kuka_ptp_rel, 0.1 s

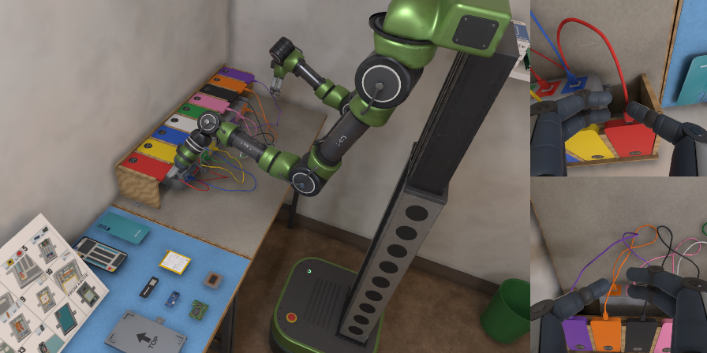R joints 10 6 108 -39 -95 -114, 506 -371 187, 8 -3 -100, -9 100 -4, 18, tips 0 -18 129, 12 17 131, -12 17 131. L joints -9 13 87 -43 -79 -89, 631 215 126, 33 -1 -95, 25 97 7, 16, tips 0 17 130, 12 -16 131, -12 -16 131. Torso joints 788. Base. Camera 76 1048 1063, 22 -70 -68, -92 -37 9

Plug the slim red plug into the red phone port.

R: GRIP(18.7)
L: PTP_REL {A1 0.05, A2 0.14, A3 -0.17, A4 0.01, A5 0.06, A6 -0.01}
L: GRIP(15.8)
